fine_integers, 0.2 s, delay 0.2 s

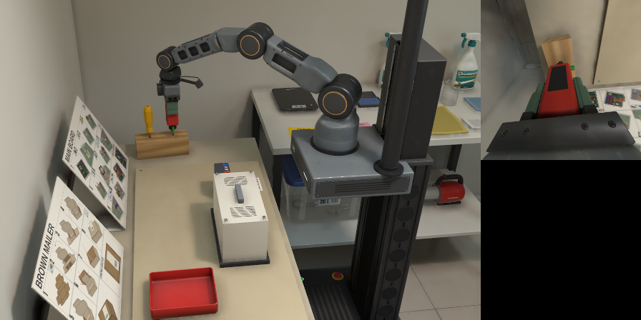R 571 -326 982, 1 0 -100, -9 100 0, 42. Base. Camera 595 1575 1920, -12 -84 -52, -99 13 2
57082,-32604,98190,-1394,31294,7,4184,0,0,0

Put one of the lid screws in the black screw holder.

57069,-32599,98182,-1395,31283,4,6784,4,0,-2
